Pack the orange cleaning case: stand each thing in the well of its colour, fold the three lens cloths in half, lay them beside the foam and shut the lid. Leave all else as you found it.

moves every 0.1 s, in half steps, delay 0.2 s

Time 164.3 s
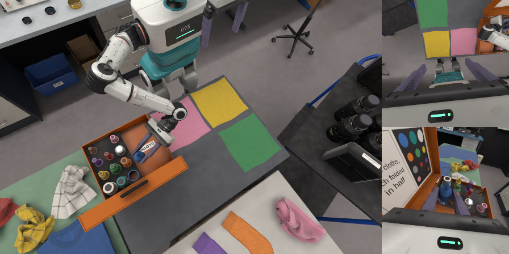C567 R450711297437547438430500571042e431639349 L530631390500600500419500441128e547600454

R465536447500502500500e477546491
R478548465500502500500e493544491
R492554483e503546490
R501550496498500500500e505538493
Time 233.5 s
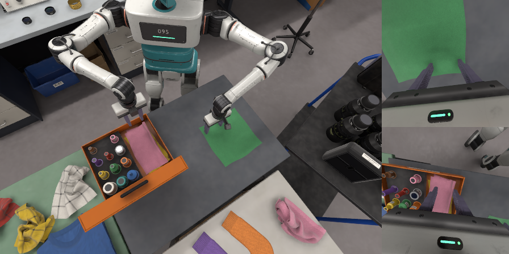C567 R443720347496600497584505555050e383654390 L540750353500600499415500448080e594656399

hold
hold
L487504504
L477504507
L470504510
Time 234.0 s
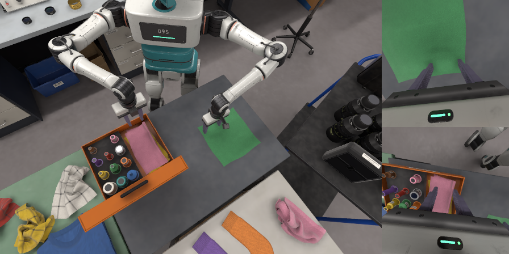C567 R443720347496600497584505555050e383654390 L538750353500600499415500448080e593656398

L466504510e482492484
L462504511
L458504513
L456504514
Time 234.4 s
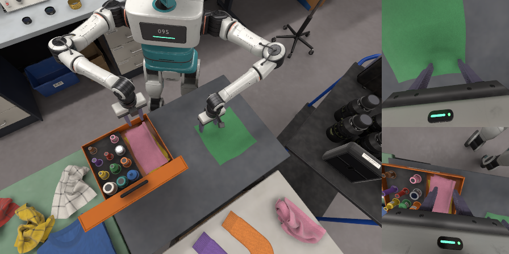C567 R443720347496600497584505555050e383654390 L533750354500600499415500448080e590655395

L454504514
L454504514
L454504514
L452504514
